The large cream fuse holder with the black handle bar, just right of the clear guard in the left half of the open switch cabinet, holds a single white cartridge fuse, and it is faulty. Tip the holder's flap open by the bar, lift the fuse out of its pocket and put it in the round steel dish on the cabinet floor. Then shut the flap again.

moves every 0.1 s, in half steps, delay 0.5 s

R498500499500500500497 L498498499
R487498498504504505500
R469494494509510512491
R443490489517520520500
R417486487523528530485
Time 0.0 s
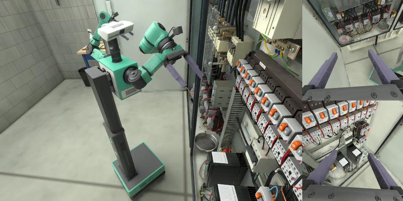C536 R533570372550558436421502439080e521572472 L455573563574564482467512406080e370594573

R400486490526534535500
R392490494528538536481
R390494500529542535500 L498500496
R391498505529544535495
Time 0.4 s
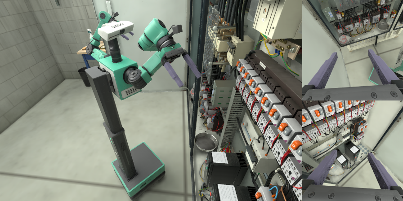C536 R529569371543564436418499443080e521571470 L455573563574564482467512406080e370593573

R390500512526546535500
R393500519526548535494
R397498527526550535500e504508438
R400496532527552538495
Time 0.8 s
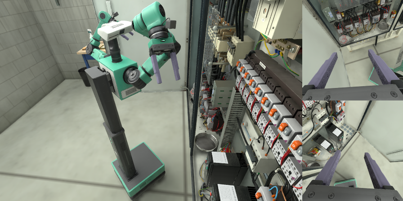C536 R508567370509582444408486464061e520565459 L455573563574564482467512406080e370594573

R405492539527552538500
R413488545527552538494
R423482549527550538500
R433478555527550538495
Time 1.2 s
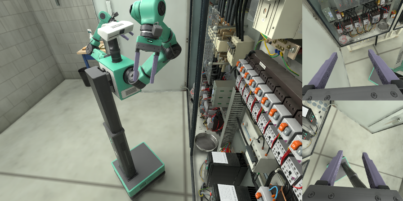C536 R485566373471589465406467493050e519563447 L455573563574564482467512406080e370594573

R445474559527552538500
R457470563527552538494
R470466563527552538500
R482462564527552538496
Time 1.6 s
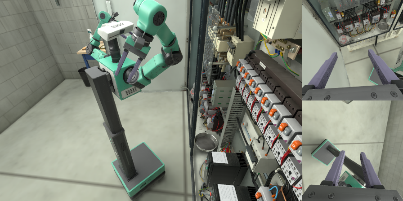C536 R466564382441580499421442518039e520566435 L455573563574564482467512406080e370594573

R495458566527552538500
R506456568525552537500
R521454568523554535500
R535454567523556535500
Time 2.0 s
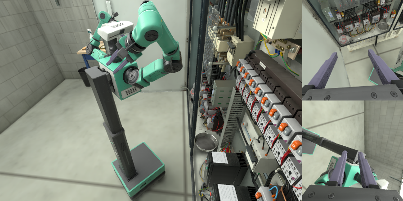C536 R455558395428559537449419529028e519571424 L455573563574564482467512406080e370594573

R549454565522556534500
R560456563519558532500e481548458
R571462559517558530500e475554453
R582466554514560528500e477546465
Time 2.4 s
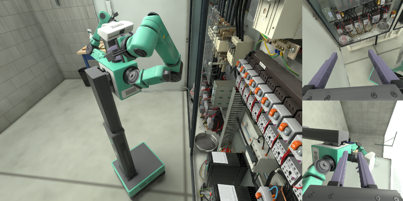C536 R455549409437530572485405526024e519578415 L455573563574564482467512406080e370594573

R590472550511560526500e481528476
R595478544507558523500e483522480
R598486539504558521500e482520481
R600494533501558518500e485514484
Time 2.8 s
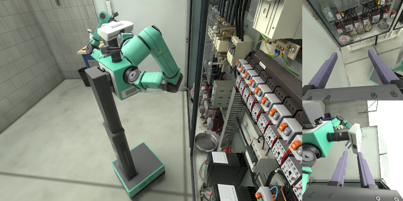C536 R467540423469505595518402511024e516587407 L455573563574564482467512406080e370594573

R603500526498558516500
R606506520495558514500
R605514514490556513500
R604518508486556512500
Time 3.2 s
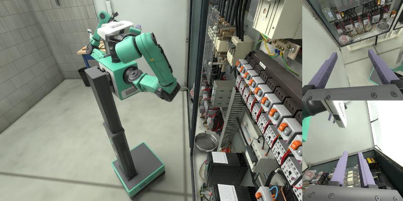C536 R486535433511497599537408493024e512595401 L455573563574564482467512406080e370594573

R603524503483556510500e465508473
R601530496480556507500e445512466
R599534492474556505500e425506460
R597538488469554504500e424490468
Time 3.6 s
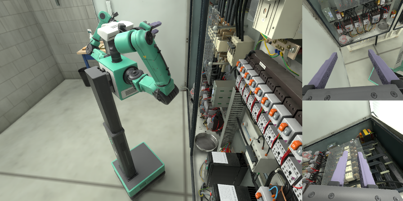C536 R509535438551502586542412477024e509597399 L455573563574564482467512406080e370594573

R593540483463554502500
R590542480459554501500
R584540481457548500500
R573536483460542500500
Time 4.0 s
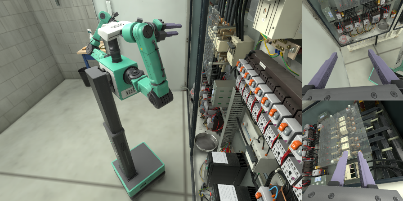C536 R532541437581517557539412472024e502599394 L455573563574564482467512406080e370594573

R555530487468532499500
R536520492478522499500
R518510496487512500500
hold
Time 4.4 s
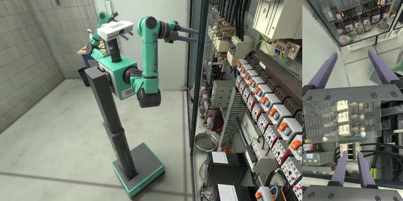C536 R552549433595529514531407482024e490595389 L455573563574564482467512406080e370594573

R499500502
hold
hold
R507502500
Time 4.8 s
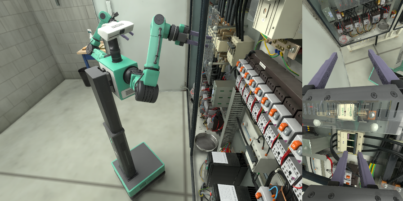C536 R563555430595529487529404495024e487589390 L455573563574564482467512406080e370594573

R521504498
R539506495
R558508493
R564510495
R562512494
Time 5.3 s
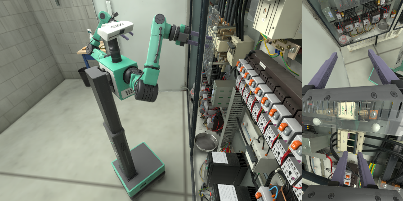C536 R563555430595529486529404496024e488587390 L455573563574564482467512406080e370594573

R552510494
R539508495
R525506497
R515504496
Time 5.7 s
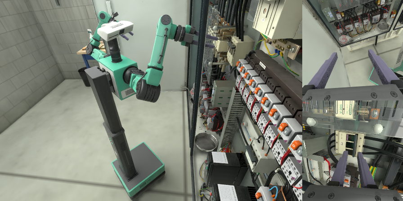C536 R571556429595530486529404496024e490588391 L455573563575564482467512406080e370594573

R507500498
R501498498
hold
R498498499500500500476
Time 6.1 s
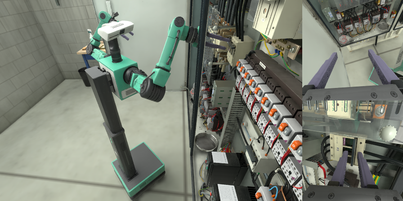C536 R583559428594530486529405496024e494588392 L455573563574564482467512406080e370594573

hold
hold
hold
R497502500500500500500
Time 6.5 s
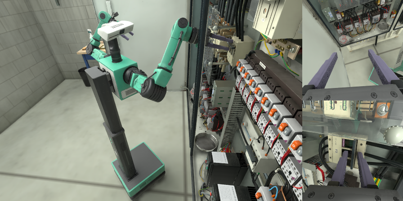C536 R585560428595529486529404496024e495589392 L455573563574564482467512406080e370594573

hold
hold
hold
R494502501498500499500
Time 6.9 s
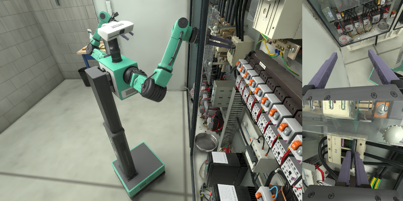C536 R585560428595529486529404496009e495589392 L455573563574564482467512406080e370594573

R492502501499500494500
R486504502498500493500
R480504503499500492500
R475506503499500492500
R469510504497500490500
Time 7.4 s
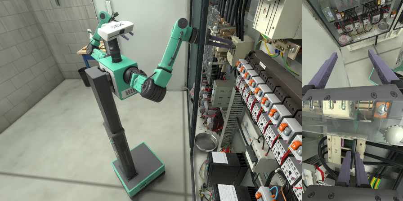C536 R585560428595528486528404496009e495589392 L455573563574564482467512406080e370594573

R469512504498500489500
R469516504497500488500
R472518504498500486500
R475520503496500485500
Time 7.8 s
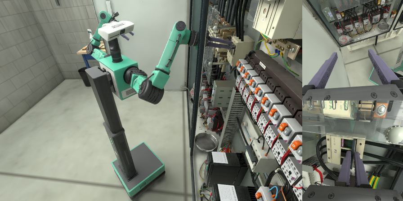C536 R585560428597521486521402497009e491590390 L456573563574565482467512406080e370594573

R478522503498500486500
R479522502498500486500
R483522502498500489500
R487520500499500492500
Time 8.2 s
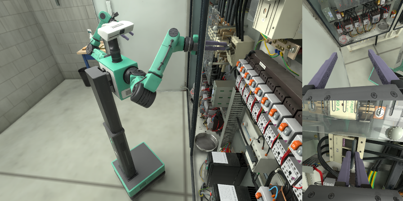C536 R580561428599509485509400499010e482592388 L455573563574564482467512406080e370594573

R492518501499500494500
R494512501500500497510
R497510500
hold
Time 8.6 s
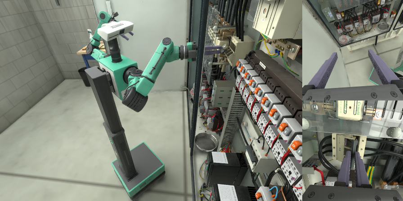C536 R575564429599494485494400501010e473595387 L455573563574564482467512406080e370594573

R497504498
hold
hold
hold
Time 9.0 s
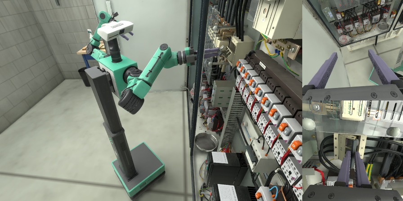C536 R574566429598486485486401502010e470597386 L455573563574564482467512406080e370594573

hold
hold
R483496502505496504503
R468492506510492510504e486512502
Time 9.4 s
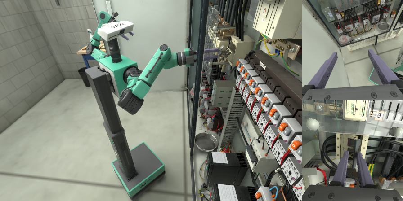C536 R573568429598487485488401502020e469597386 L455573563574564482467512406080e370594573

R466484509524488521500
R474476511536482532503
R485474514548480536500
R495476514553486535500
R503482512560498530500
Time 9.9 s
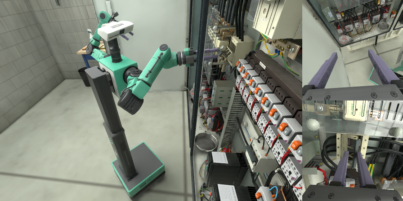C536 R572568430598489486489401500020e468598386 L455573563574564482467512406080e370594573

R508488509563510525500
R511492506562520521500
R512494504561526519500
R513494502561530516500
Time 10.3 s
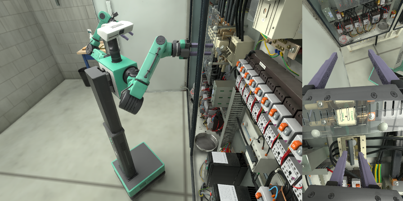C536 R566563432599511497510404476028e471597386 L455573563575564482467512406080e370594573

R514496501559532515500
R514498501559534515500
R514498501558534516500
R514498501554530515500
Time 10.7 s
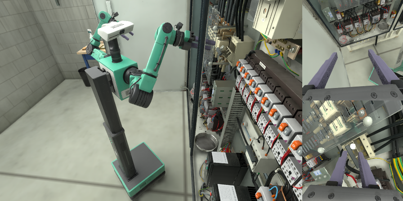C536 R568561434595532503526428436028e482591388 L455573563574564482467512406080e370594573

R512498501547526511503
R507498500535520507500
R503498500524512505500
hold
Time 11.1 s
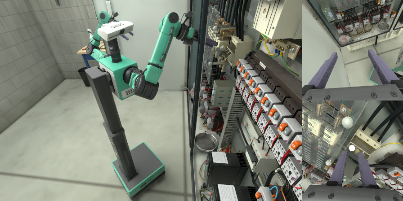C536 R571560434590543498514467407028e488583392 L455573563575564482467512406080e370594573

R498498499503502500500
hold
hold
hold
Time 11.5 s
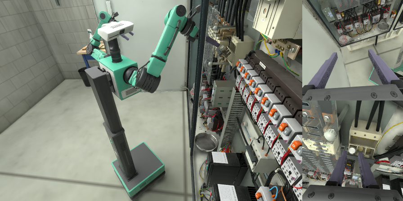C536 R574560435585553498497501400031e490577395 L455573563574564482467512406080e370594573

hold
hold
hold
R497498498
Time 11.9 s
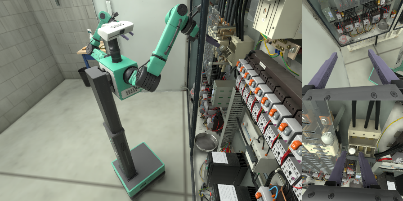C536 R574560435584554498494506400031e490576395 L455573563574564482467512406080e370594573

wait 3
R508504499
R517510498
R523514500
R524516498
R524516498
R523514500
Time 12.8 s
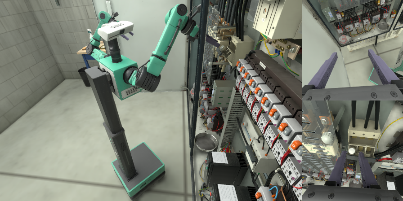C536 R574560435584554498494506400031e490577395 L455573563574564482467512406080e370594573

R517510500
R510506500
R503502500
hold
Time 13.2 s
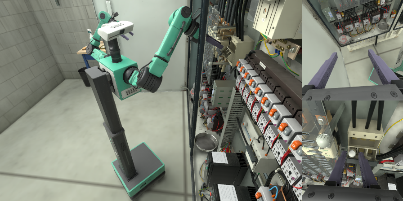C536 R578563435584554498494506400031e492578395 L455573563574564482467512406080e370594573

hold
R498498499500500500487
hold
hold
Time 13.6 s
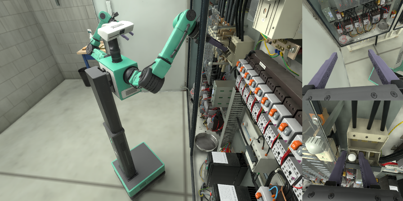C536 R582565435584554498494506400031e494578396 L455573563574564482467512406080e370594573

R498500499
hold
hold
R486488499
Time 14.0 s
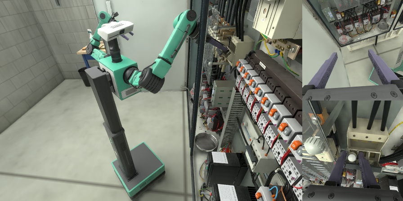C536 R583565435584554498494506400022e494579396 L455573563574564482467512406080e370594573

R472476501
R459464501
R450458503
R438454503499502504500
R428460503498504509500
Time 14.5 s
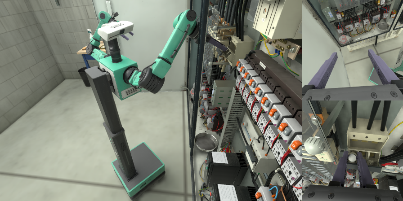C536 R583565435584554498494505400022e494579396 L455573563574564482467512406080e370594573

R425502503495508516500
R433552502493512522500
R458586499496510522500
R484604495500506520500e497536478
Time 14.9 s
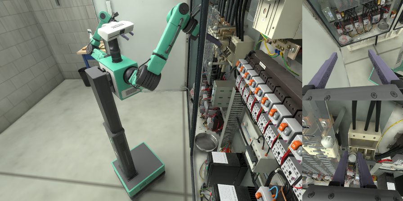C536 R574558435584554498494505400022e490575396 L455573563574564482467512406080e370594573

R499612492502502517500e499548474
R500612493502500514500
R499608494500502513500
R496606495502504511500
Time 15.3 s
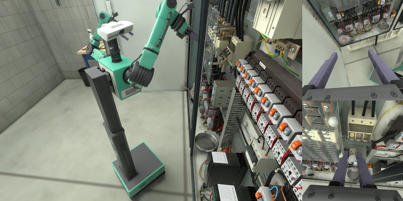C536 R559562436577564490487501401021e485571397 L455573563574564482467512406080e370594573

R496606495503506510500
R496608495501506508500
R498608493501510506500
R499608494500512503500
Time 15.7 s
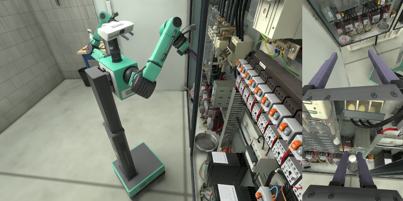C536 R559585435569572490486500401021e485581391 L455573563574564482467512406080e370594573

R498606496499514502500
R496606495498516499500
R498606493500520497500
R496606495498522496500
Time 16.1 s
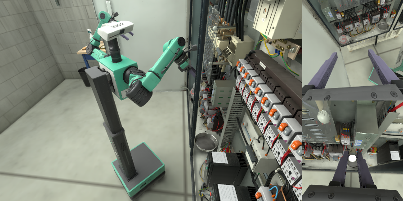C536 R559609433564576487481500402021e480589388 L455573563574564482467512406080e370594573

R498606496498522496500e555504507
R499606494499522494500e567516511
R503604492498524493500
R506604492495524494500
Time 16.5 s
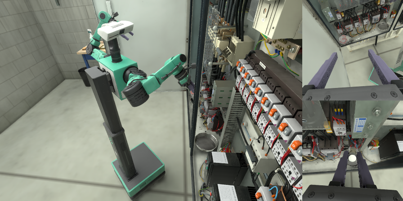C536 R559632432562575480470499405021e476588388 L455573563574564482467512406080e370594573

R514604491495524494500
R521602488496526492500
R531598486494526491500
R538594483492524491500
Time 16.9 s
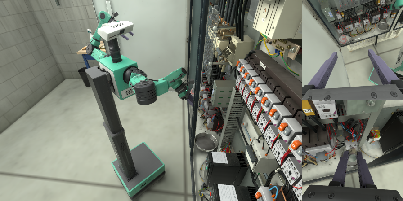C536 R559656431561573469454500411021e487589390 L455573563574564482467512406080e370594573

R538584483493522492500
R534572485495520494500
R527552488496516495500
R518532493496510495500
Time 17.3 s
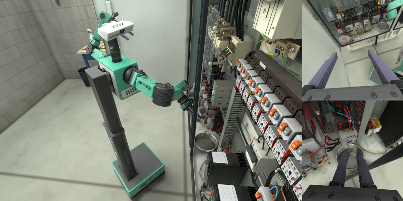C536 R563678429558568455439500421021e505598396 L455573563574564482467512406080e370594573

R506512495
hold
hold
R500498500
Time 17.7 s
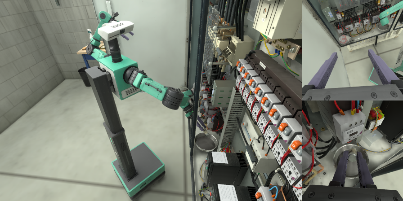C536 R571696426553563443427499431021e517612406 L455573563574564482467512406080e370594573

hold
R500502500
R502516494
R504532488
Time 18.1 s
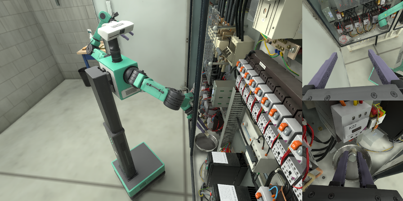C536 R572699425553561441425500433021e519616409 L455573563574564482467512406080e370594573

R508550483
R510560480
R508554483e510522523
R503540490
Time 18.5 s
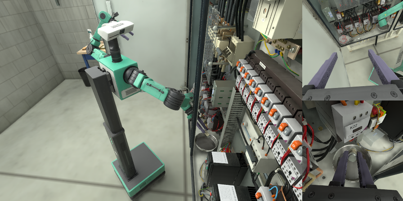C536 R573699425552561441425500434021e519616409 L455573563574564482467512406080e370594573

R497528500
R490524507
R486522512
R485520514
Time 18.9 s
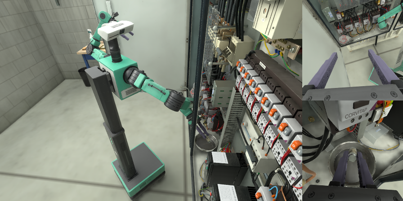C536 R575711422552561441425500434021e520621412 L455573563574564482467512406080e370594573

R489522512
R491522508
R494520505
R495514504502500501512
